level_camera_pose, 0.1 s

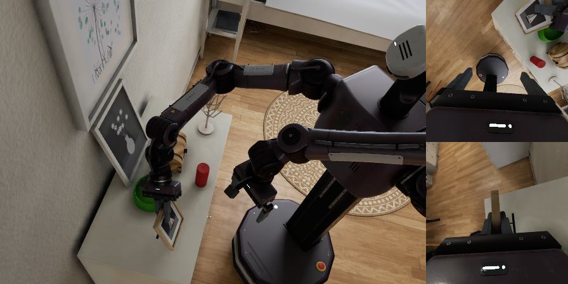R -36 1014 429, 11 77 -63, -91 32 24, 15. L 191 827 411, 0 100 0, -53 0 85, 110. Camera 1190, 9 81 58, 99 -12 0
R491754357511577437409532524015 L548707353500600500447500585110

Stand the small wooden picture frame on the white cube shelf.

R492759353513577437408533522000
